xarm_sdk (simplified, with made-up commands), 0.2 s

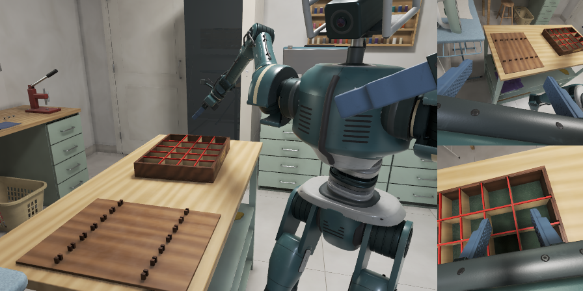R -134 -754 194, 37 -57 -73, -84 -55 0, 60. L 504 204 472, 6 -89 -46, -100 -7 0, 110. Base. Camera 837 311 523, -69 -65 -31, -69 72 0
right.set_servo_cartesian([-133.6, -754.4, 194.3, 179.7, -43.1, -56.6])
right.set_gripper_position(467)
left.set_servo_cartesian([504.2, 203.9, 472.5, 179.4, -62.9, -85.5])
left.set_gripper_position(850)
base.move(0.0, 0.0, 0.0)

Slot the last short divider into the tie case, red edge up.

finish()
